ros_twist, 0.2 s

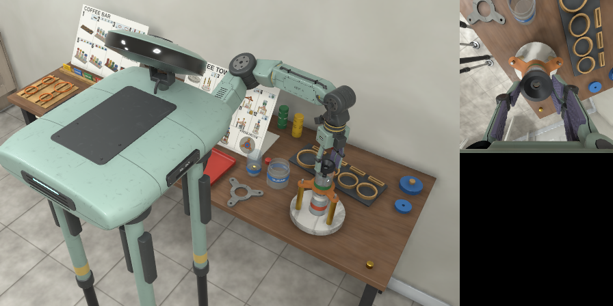R 489 -362 242, 0 -1 -100, 87 -50 0, 56. Base. Camera -608 -697 1253, 63 40 -66, 55 -83 2

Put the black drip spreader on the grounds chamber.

twist: {linear: {x: 0.000, y: 0.000, z: -0.011}, angular: {x: -0.03, y: 0.03, z: 0.00}}
gripper: {position: 0.049}
cmd_vel: {linear: {x: 0.000, y: 0.000}, angular: {z: 0.00}}
